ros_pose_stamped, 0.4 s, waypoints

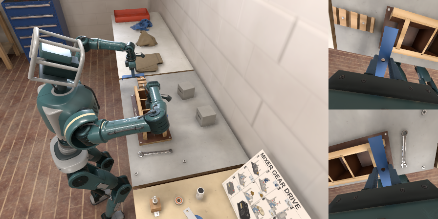R 431 -134 200, 0 0 -100, -34 -94 0, 29. L 511 297 217, 0 0 -100, -34 -94 0, 29. Base. Camera -3 -907 1065, 40 62 -68, 84 -54 1
right_pose: {position: {x: 0.4308, y: -0.1338, z: 0.1997}, orientation: {x: -0.985, y: 0.173, z: 0.002, w: 0.000}}
right_gripper: {position: 0.0294}
left_pose: {position: {x: 0.5109, y: 0.2968, z: 0.2171}, orientation: {x: -0.985, y: 0.173, z: -0.001, w: 0.001}}
left_gripper: {position: 0.0294}
base: {forward: 0.0000, left: 0.0000, turn_left: 0.000}

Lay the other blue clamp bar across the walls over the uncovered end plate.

right_pose: {position: {x: 0.4297, y: -0.1296, z: 0.1764}, orientation: {x: -0.984, y: 0.176, z: 0.000, w: 0.000}}
right_gripper: {position: 0.0000}
left_pose: {position: {x: 0.5459, y: 0.2699, z: 0.2181}, orientation: {x: -0.985, y: 0.173, z: -0.001, w: 0.001}}
left_gripper: {position: 0.0007}
base: {forward: 0.0001, left: 0.0001, turn_left: 0.000}
